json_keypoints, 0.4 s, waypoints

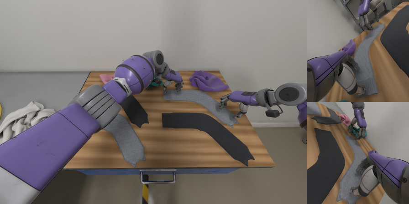R 491 -344 849, 0 0 -100, 82 58 0, 49, tips 15 15 124, 21 79 125, 4 79 125, -12 80 122. L 631 -99 848, 10 2 -99, -24 97 -1, 49, tips 15 -15 124, 21 -79 126, 4 -79 125, -12 -80 122. Base. Head 0 50. Camera 165 0 1303, 64 0 -77, 0 -100 0
{"right": {"points": [491.0, -344.5, 968.6, 463.3, -364.5, 848.5, 519.6, -324.5, 848.7], "thumb": [15.1, 14.9, 124.2], "index": [21.0, 79.0, 125.5], "middle": [4.1, 79.0, 125.3], "ring": [-12.4, 80.2, 121.7]}, "left": {"points": [618.3, -101.6, 966.9, 622.5, -65.6, 847.4, 638.9, -132.8, 847.7], "thumb": [15.1, -14.9, 124.2], "index": [21.0, -79.0, 125.5], "middle": [4.1, -79.0, 125.3], "ring": [-12.4, -79.9, 121.6]}, "base": [0.0, 0.0, 0.000], "head": [-0.001, 0.871]}

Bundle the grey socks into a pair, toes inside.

{"right": {"points": [490.2, -344.6, 938.3, 462.3, -364.6, 818.2, 518.9, -324.4, 818.4], "thumb": [15.2, 14.8, 124.3], "index": [20.9, 79.2, 125.5], "middle": [4.1, 78.6, 124.8], "ring": [-12.4, 80.0, 121.7]}, "left": {"points": [617.9, -101.2, 937.9, 622.1, -65.1, 818.4, 638.6, -132.5, 818.7], "thumb": [15.3, -14.8, 124.3], "index": [21.0, -79.2, 125.5], "middle": [4.0, -78.6, 124.8], "ring": [-12.5, -80.2, 121.6]}, "base": [-0.2, 0.2, 0.000], "head": [-0.002, 0.868]}
